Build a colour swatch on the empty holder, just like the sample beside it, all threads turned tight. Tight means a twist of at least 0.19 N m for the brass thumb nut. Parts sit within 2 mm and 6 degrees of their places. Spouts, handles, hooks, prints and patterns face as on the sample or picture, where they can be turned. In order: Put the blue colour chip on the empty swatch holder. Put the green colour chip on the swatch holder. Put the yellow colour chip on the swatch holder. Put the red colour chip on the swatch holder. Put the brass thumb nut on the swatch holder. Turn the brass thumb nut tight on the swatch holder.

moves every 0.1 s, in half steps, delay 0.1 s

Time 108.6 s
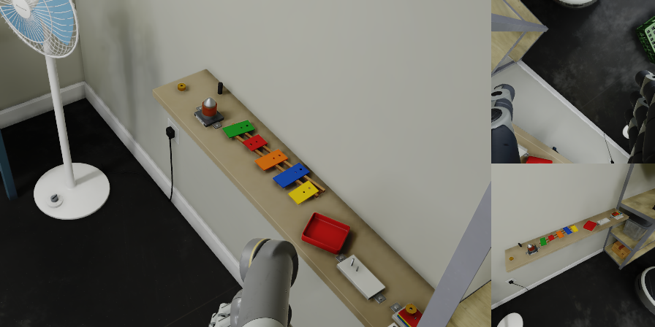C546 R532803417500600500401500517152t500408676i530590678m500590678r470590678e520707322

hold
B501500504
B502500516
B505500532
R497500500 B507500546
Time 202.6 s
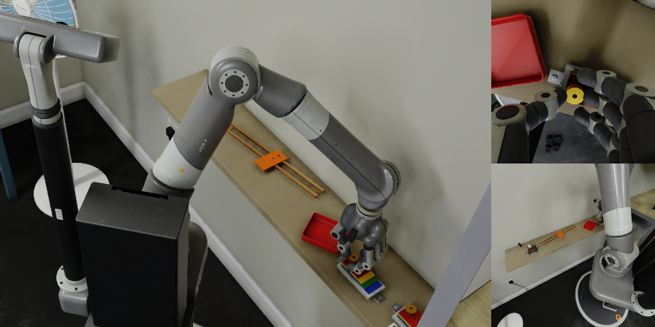C546 R597835499500600501572500431020t500480675i530514676m500523678r470513676e515715520

R503500497500606500500
R503500497500608500500
R500500497500608500500t500511496r500499500
R500500497500608500500m500490497
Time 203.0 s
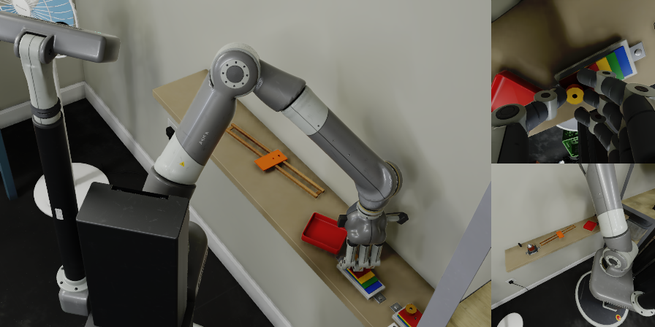C546 R597835499500600501498501400020t500480675i530514676m500523678r470513676e516720531

R500500497498608501500
R499500496498608501500
R499500496500608500500
R497500497500608500500m500491497
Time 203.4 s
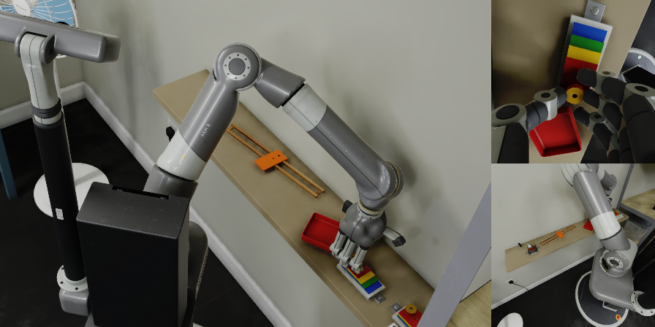C546 R597835499500600500425500434020t500479675i530514676m500523678r470512676e517730544

R497500497500608500500r500501500
R496500498500608500500
R496500498501608502500t500510496
R497500500501608502500
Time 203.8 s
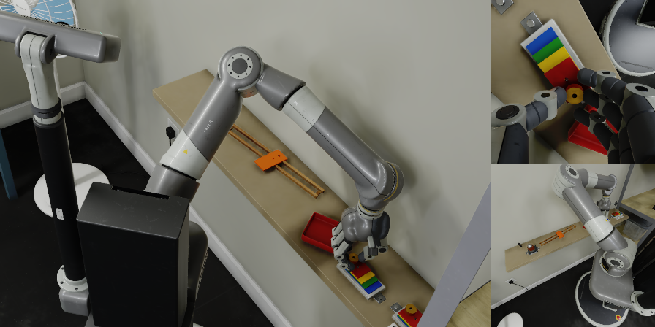C546 R598835499501600500401501511020t500479676i530514676m500523678r470513676e520744557

R497500500500608500500t500507498m500495499
R496500501500606500500t500501500m500499500
R497500503501590502500t500499500i500501500m500501500r500501500
R498500501501548502500t500498500i500503500m500503500r500503500
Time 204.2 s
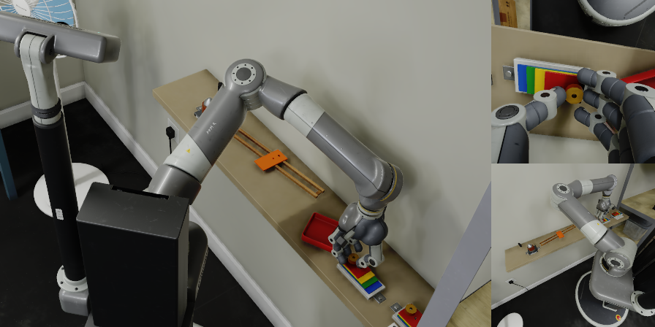C546 R597835499501600500441501580022t500478676i530514676m500523678r470513676e524760566

R498500501501514502500t500498499i500505500m500504500r500504500
R499500498t500497499i500507501m500505500r500508501
Rt500496499i500507501m500501500r500508501
Ri500506502m500499500r500507502
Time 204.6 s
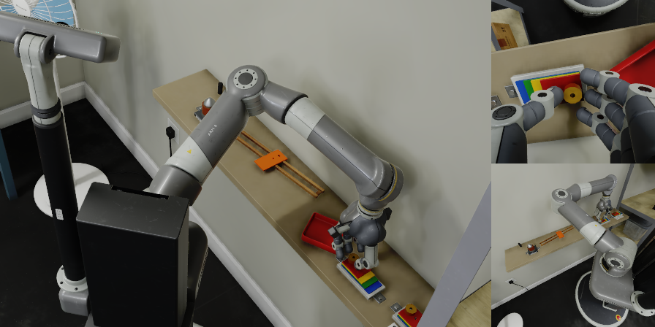C546 R597835499500600500460500591029t500475676i530518676m500526678r470518676e526764567

Rt500499500i500505501e501510504
Ri500503501r500503501
R500502500500482500500e498502501
R499500498500438500500
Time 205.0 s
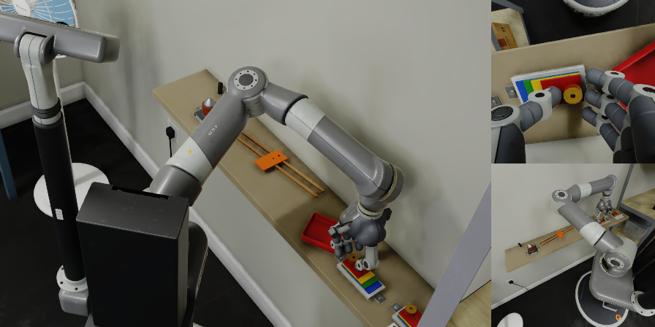C546 R597835499500600500459500591030t500472676i530525678m500526678r470524678e526766567

R499498498500404500500
R500498500499394498500
R500500500499394498500
R498500501500394500500
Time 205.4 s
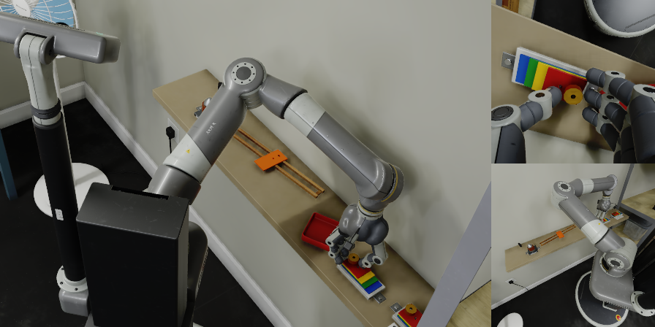C546 R597835499500600500413500550030t500472676i530525678m500526678r470525678e523754563

R500498500500392500500
R500498500499394498500
R500500500499394498500
R500500500500394500500
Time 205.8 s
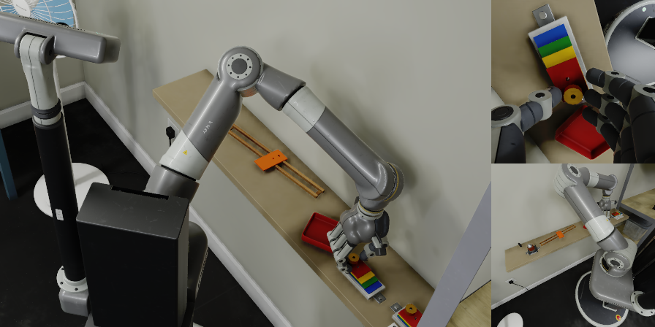C546 R597835499500600500405500470030t500472676i530525678m500526678r470525678e519739553

R500498500500394500500
R500498500500394500500
R498500501500394500500
R500500500500394500500
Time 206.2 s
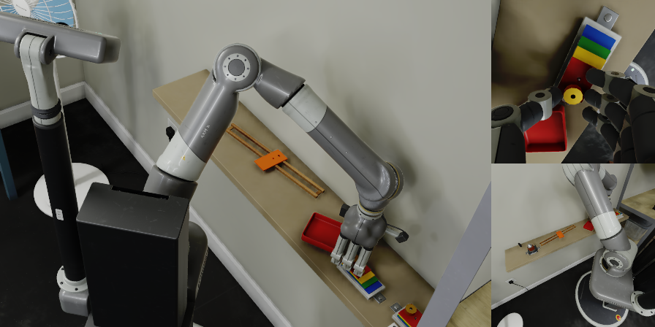C546 R597835499500600500449500414030t500472676i530525678m500526678r470525678e517726540

R500498500500392500500
R500498500502394499500
R500500500502394499500
R499500498500394500500
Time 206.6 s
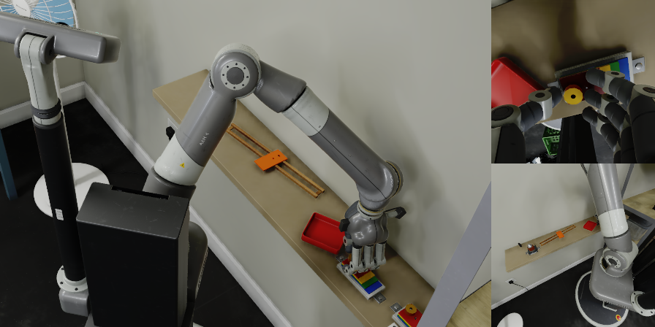C546 R597835499500600500539500408030t500472676i530525678m500526678r470525678e515718526

R500498500500394500500
R498498501500394500500
R500500500500392500500
R500500500500394500500
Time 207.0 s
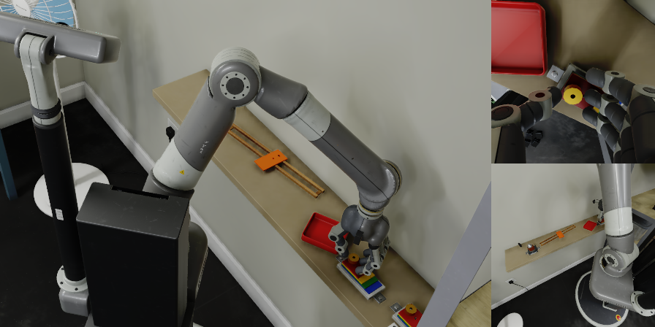C546 R597835499500600500594500466030t500472676i530525678m500526678r470525678e515714516

R500500500500394500500
R499500498500392500500
R500500500500394500500
R500500500500396500500
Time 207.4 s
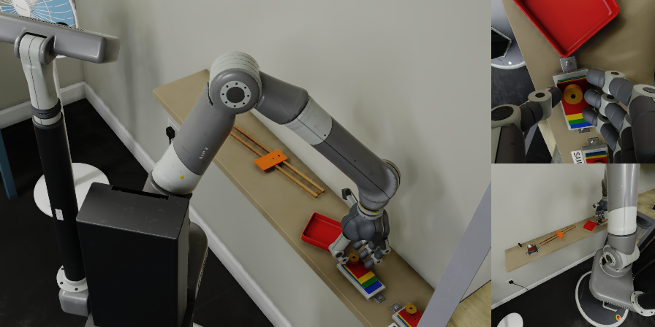C546 R597835499500600500588500547030t500472676i530525678m500526678r470525678e515713509

R500500500500398500500
R500500500500398500500
R500500500500398500500
R500500500500400500500
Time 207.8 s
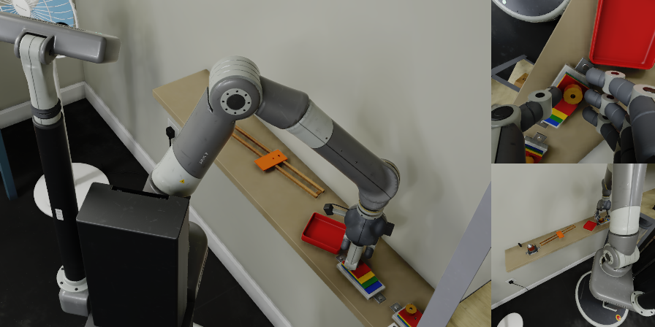C546 R597835499500600500537500593030t500472676i530525678m500526678r470525678e515712504

R500500500500398500500
R498500501500398500500
R500500500500402500500t500503500i500497500m500497500r500496500
R500500500500424500500t500504500i500495500m500495500r500495500
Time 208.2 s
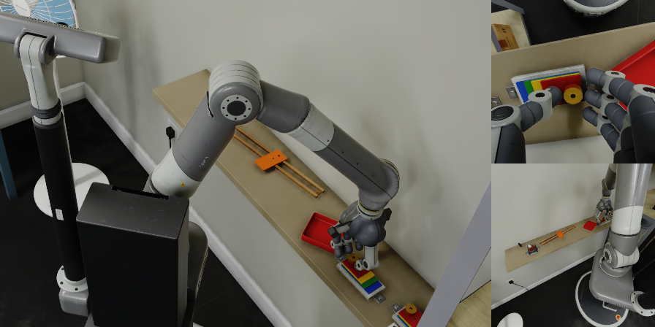C546 R597835499500600500452500588030t500472676i530525678m500526678r470525678e515711500

R500498500500452500500t500504500m500495500r500495500
R498500501500490500500t500504500i500495500m500499500r500495500
R499502498500526500500t500501500i500499500m500499500r500499500
R500502500500560500500t500506498i500498499m500496499r500498499
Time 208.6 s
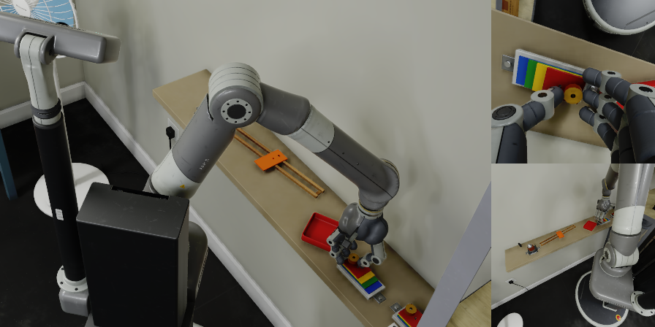C546 R597835499500600500422500562024t500475676i530521678m500523679r470521678e515711499

R500500500500588500500t500510496i500496498m500493498r500496498
R499500498500600500500t500512495i500495498m500492497r500495498
R498500501500602500500t500512496i500495499m500491497r500495499
R498500501500602500500m500490497r500497499
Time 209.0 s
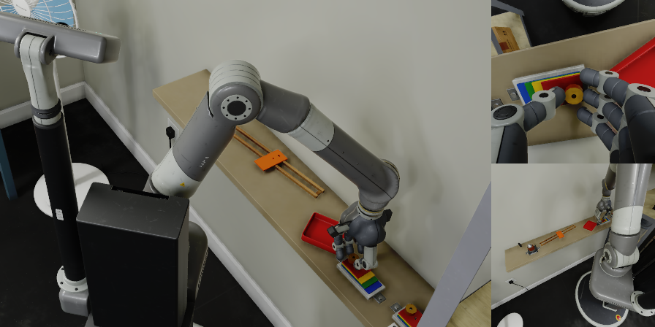C546 R597835499500600500473500596022t500478675i530516676m500523678r470516677e515711501

R500500503500602500500
R500500503500602500500m500489497r500499500e499502527
R500500503500604500500r500499500
R500500503500604500500t500511496
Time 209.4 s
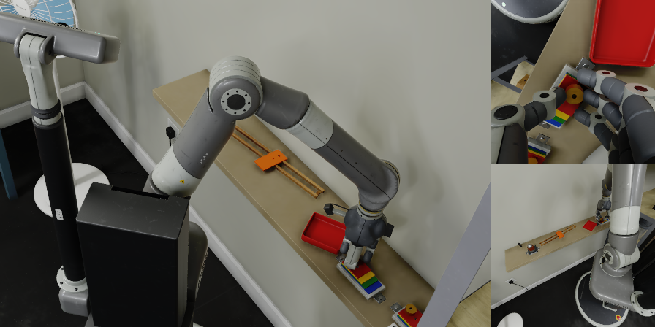C546 R597835498500600500540500591021t500478675i530513676m500523678r470513676e515712506

R501500502500604500500
R501500502500606500500i500499500r500499500
R501500502500608500500
R501500502500608500500
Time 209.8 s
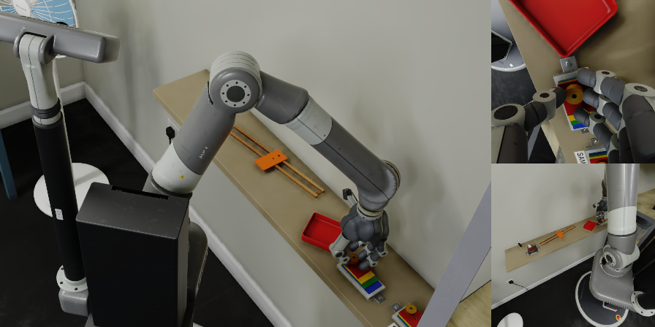C546 R597835499500600500597500524021t500478675i530513676m500523678r470512676e515713512

R503500500500608500500
R503500500500606500500
R503500500500606500500e501516547
R502500499500608500500
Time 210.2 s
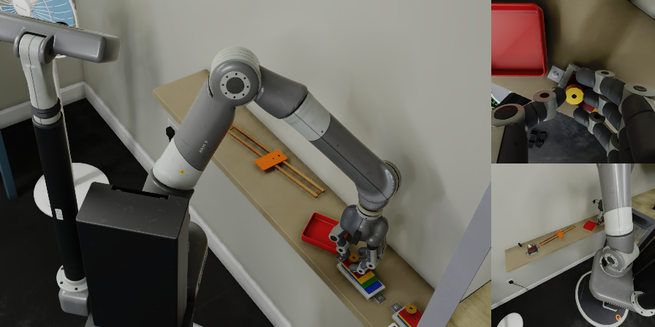C546 R597835499500600500583500444021t500478675i530512676m500523678r470512676e515715519

R499500496500608500500
R499500496500608500500
R497500497498608501500
R497500497500608503500
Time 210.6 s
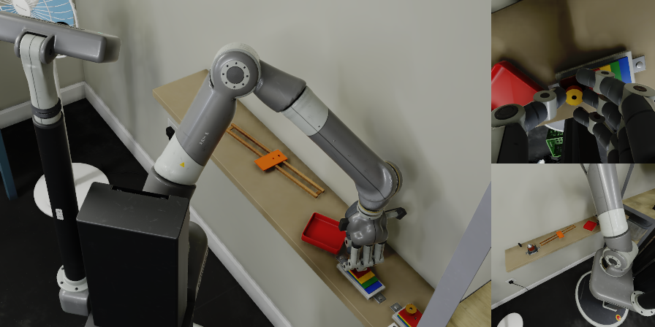C546 R598835499501600500515500401020t500479675i530512676m500522678r470512676e515720530

R497500497501608502500
R496500498500608500500
R496500498500608500500
R496500498500606500500m500489497
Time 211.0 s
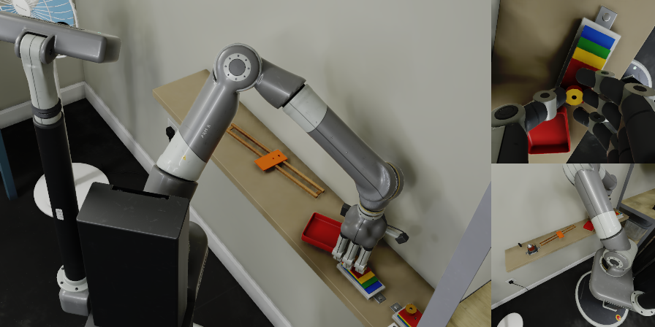C546 R598835499500600500437500423020t500479675i530512676m500522678r470512676e517729543

R494500500501606502500t500511497
R496500501501608502500
R497500503501608502500
R497500503501608502500t500510496
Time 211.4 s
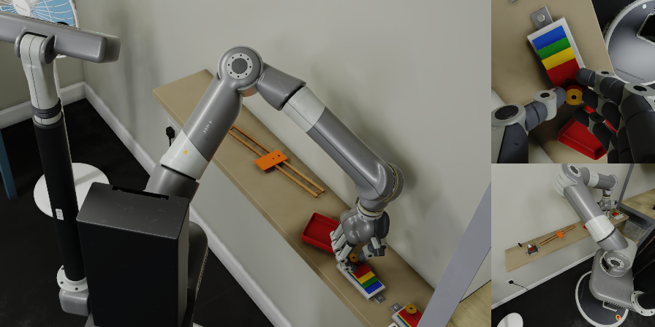C546 R598835498501600500400501494020t500479676i530512676m500522679r470512676e520742556

R497502503501608502500t500509497i500501501m500490497r500501501
R498502504501606502500t500504498i500501500m500495498r500501500
R498500504501606502500t500501500i500499500m500499500r500499500
R500500503500582500500t500499500i500501500m500502500r500501500
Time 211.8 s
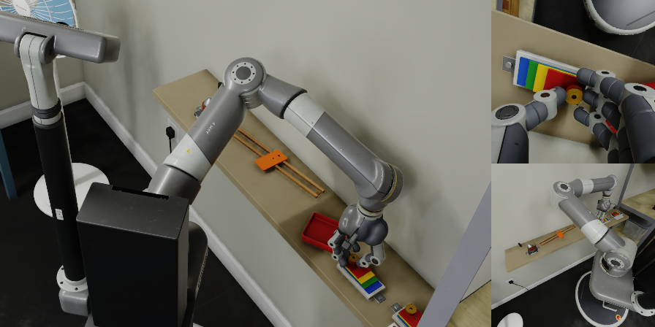C546 R597835498500600500422500562020t500479676i530513676m500522679r470512676e524758565

R501502502500540500500t500498500i500503500m500503500r500503500
Rt500497500i500505500m500504500r500505500
Rt500496499i500509500m500504499r500509500
Rt500495499i500509501m500502499r500509501
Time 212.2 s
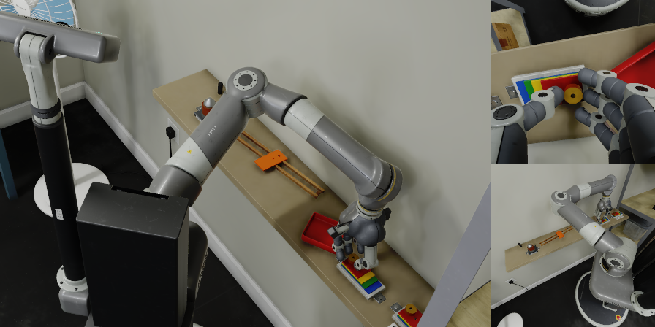C546 R597835499501600500460500591027t500475676i530515676m500525679r470515676e526767568

Rt500498500m500500499r500507502
Ri500504501m500499500r500505501
R499500498r500503501
Ri500502501
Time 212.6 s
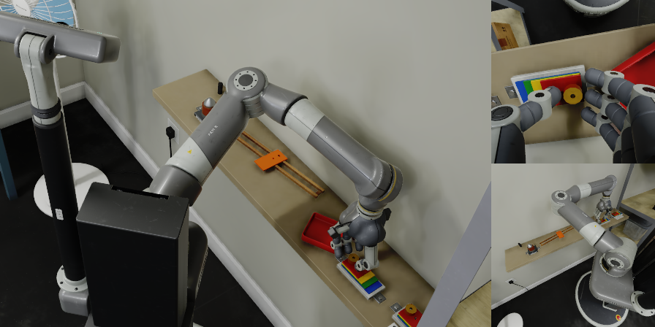C546 R597835499500600500459500591031t500472676i530524677m500526678r470524678e526767567

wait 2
R500498500e503506500
R500498500500492500500e504510502
R500498500500454500500e496480493
R500500500500412500500
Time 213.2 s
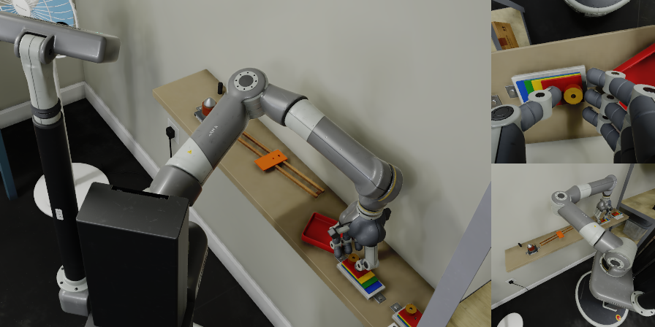C546 R597835499500600500457500590031t500472676i530525678m500526678r470525678e526768568

R499498498500396500500
R500498500500394500500
R500500500500394500500
R500500500499394498500
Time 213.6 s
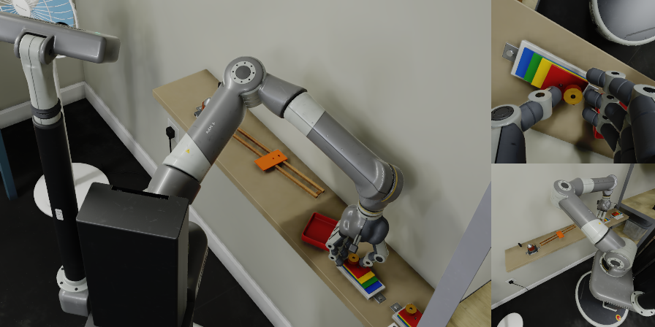C546 R597835499500600501407500538031t500472676i530525678m500526678r470525678e523753562

R500498500499392498500
R498498501500394500500
R500498500500394500500
R500500500499394498500
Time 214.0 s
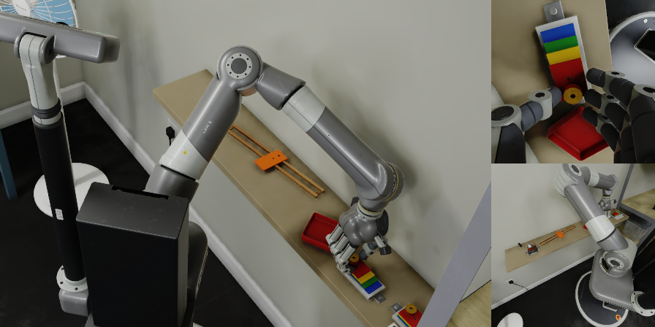C546 R597835499500600500410500457031t500472676i530525678m500526678r470525678e519737552

R498500501499394498500
R500498500500394500500
R500498500500394500500
R500500500500394500500
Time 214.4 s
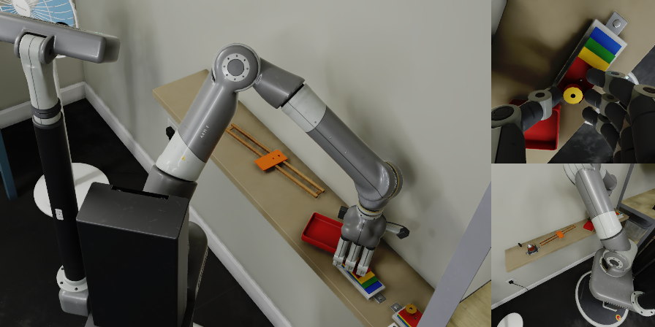C546 R597835499500600500471500404031t500472676i530525678m500526678r470525678e516725538

R498500501500394500500
R500498500500394500500
R499498498500394500500
R499500498500394500500
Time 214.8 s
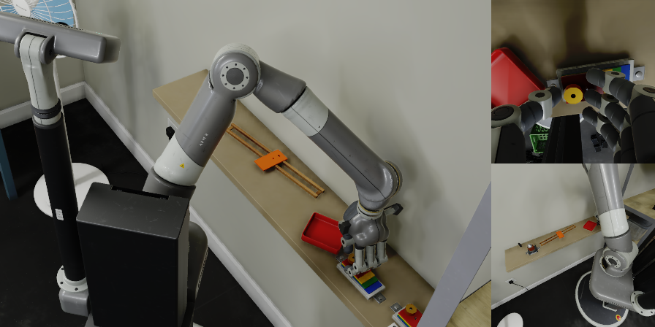C546 R597835499500600500551500414031t500472676i530525678m500526678r470525678e515718526

R500500500500396500500
R500500500500394500500
R500500500500394500500
R500500500500394500500
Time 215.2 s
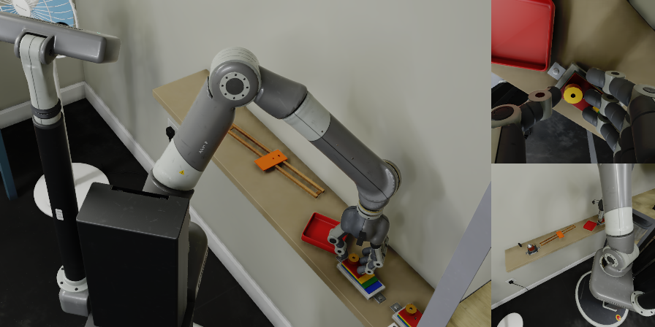C546 R597835499500600500598500478031t500472676i530525678m500526678r470525678e514714516

R500498500500394500500
R500500500500394500500
R500500500500396500500
R500500500500398500500
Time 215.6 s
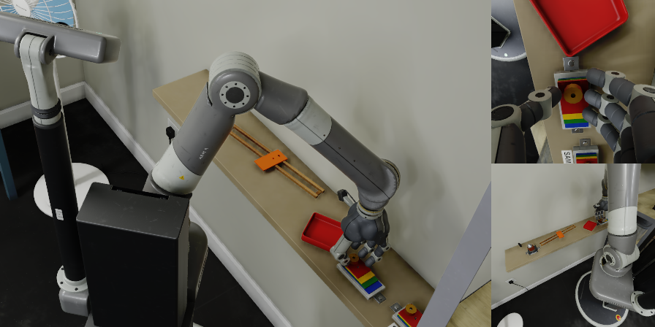C546 R597835499500600500582500557031t500472676i530525678m500526678r470525678e514712509

R500500500500398500500
R499500498500398500500
R499500498500398500500
R500500500500400500500
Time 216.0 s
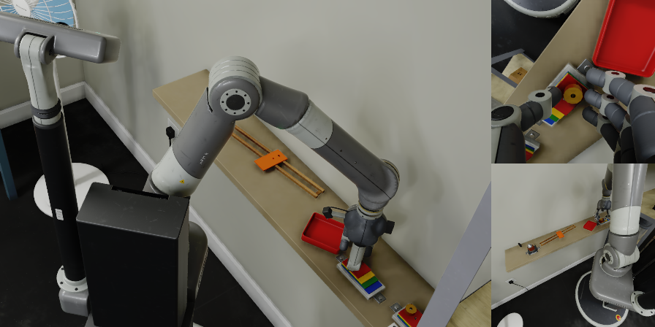C546 R597835499500600500517500599031t500472676i530525678m500526678r470525678e514712504

R500500500500400500500
R500500500500398500500t500501500i500499500m500499500r500499500
R500498500500416500500t500505500i500495500m500495500r500495500
R500498500500444500500
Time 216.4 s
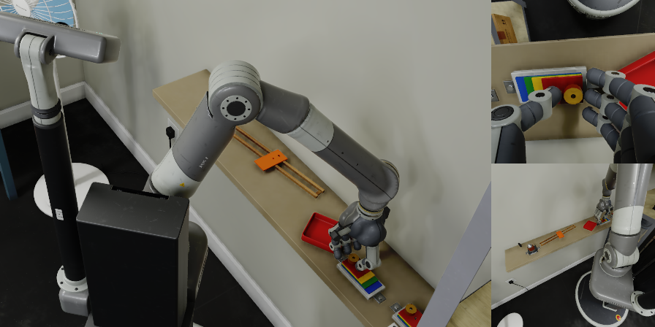C546 R597835499500600500442500582030t500472676i530525678m500526678r470525678e515711500

R500500500500468500500t500505500i500495500m500495500r500495500
R500502500t500501500i500499500m500499500r500499500
Rt500505498i500498499m500497499r500498499
Rt500510496i500496498m500494498r500496498
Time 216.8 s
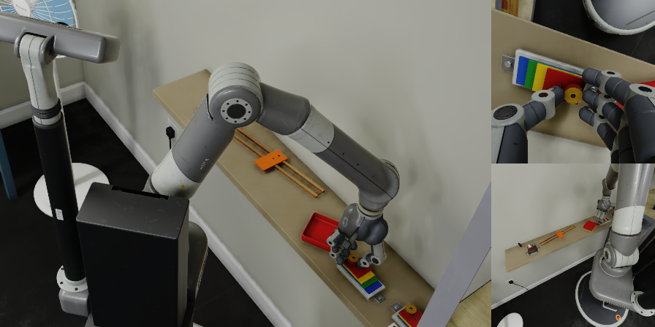C546 R597835499500600500422500562023t500476676i530520678m500522679r470520678e515711499

Rt500513495i500495498m500492497r500495498
hold
Ri500497499m500491497r500497499
R498500501500528500500
